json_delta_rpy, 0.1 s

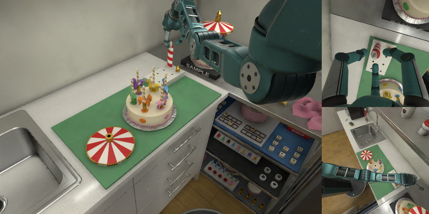R 677 -365 188, 15 -14 -98, -96 23 -18, 43, tips 0 -30 153, 26 15 153, -26 15 153. Base. Camera -8 409 654, 52 -54 -66, -71 -71 2

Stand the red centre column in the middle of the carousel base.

{"arm": {"position": {"x": 0.2, "y": 0.1, "z": -4.1}}}
